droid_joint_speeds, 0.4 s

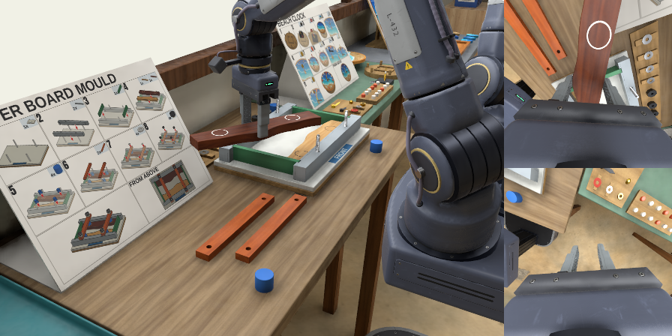R joints 32 1 -8 100 -16 67 -64, 301 -484 192, 0 0 -100, 48 -88 0, 36. L joints -39 38 -24 91 -5 60 82, 476 72 138, 0 0 -100, 87 -49 0, 58. Torso joints 450. Base. Camera 5 892 515, 45 -77 -45, -86 -50 0

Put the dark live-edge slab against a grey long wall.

[0.00, 0.00, 0.00, 0.00, 0.00, 0.00, 0.00, 0.68, -0.30, 0.51, -0.04, -0.61, 0.27, 0.25, 0.94, 0.57, 0.000, 0.000, 0.000, 0.000]
